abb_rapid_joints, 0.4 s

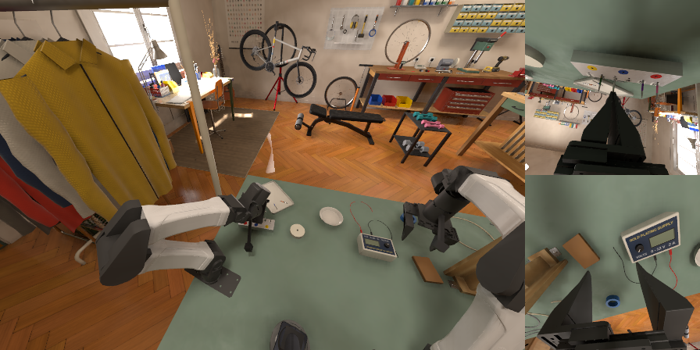R joints 1 24 76 79 89 3, 399 -292 118, 2 1 -100, 4 100 2, 75. L joints 24 -35 152 19 111 22, 304 239 58, 73 6 -69, -9 100 -1, 2. Camera -84 37 655, 69 33 -65, 43 -90 0
T_ROB_R: MoveAbsJ [0.5,23.6,76.4,78.7,89.2,2.7], vmax, fine, tool0;
T_ROB_R: g_MoveTo 75.0;
T_ROB_L: MoveAbsJ [24.4,-34.7,152.4,19.5,110.8,21.6], vmax, fine, tool0;
T_ROB_L: g_MoveTo 1.9;

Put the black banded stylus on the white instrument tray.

T_ROB_L: MoveAbsJ [17.6,-29.2,139.5,31.3,102.5,26.4], vmax, fine, tool0;
T_ROB_L: g_MoveTo 0.0;
